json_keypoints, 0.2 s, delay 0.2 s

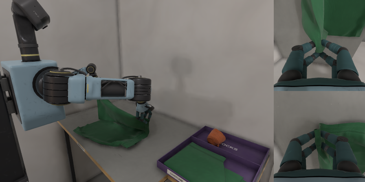R 576 -118 118, 17 0 -99, -99 1 -17, 2, tips 19 -11 129, 19 7 128, -19 8 128, -19 -9 129. L 493 286 215, 17 0 -99, -99 0 -17, 1, tips 19 11 129, 19 -7 130, -19 -5 129, -19 6 129. Base. Camera -84 -747 574, 66 70 -27, 72 -69 -3
{"right": {"points": [555.1, -117.2, 236.4, 586.5, -117.6, 120.0, 565.0, -117.5, 116.3], "thumb": [18.6, -10.9, 128.8], "index": [18.6, 7.1, 128.3], "middle": [-18.6, 8.2, 128.3], "ring": [-18.6, -9.5, 128.9]}, "left": {"points": [472.5, 285.5, 332.8, 482.2, 285.8, 212.7, 503.0, 285.7, 216.3], "thumb": [18.5, 10.8, 129.4], "index": [18.6, -6.5, 129.6], "middle": [-18.6, -5.1, 128.7], "ring": [-18.6, 5.6, 128.8]}, "base": [0.0, 0.0, 0.000]}

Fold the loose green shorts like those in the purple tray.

{"right": {"points": [555.6, -117.4, 236.0, 586.0, -117.7, 119.5, 566.3, -117.6, 116.0], "thumb": [18.5, -0.8, 124.5], "index": [18.6, -7.6, 121.0], "middle": [-18.6, -6.9, 120.8], "ring": [-18.6, 7.3, 120.5]}, "left": {"points": [517.8, 287.1, 332.6, 528.4, 287.6, 212.6, 548.1, 287.5, 216.0], "thumb": [18.2, -0.5, 124.7], "index": [18.6, 11.5, 120.1], "middle": [-18.6, 10.7, 120.2], "ring": [-18.6, -11.3, 119.8]}, "base": [-0.1, 0.0, 0.000]}
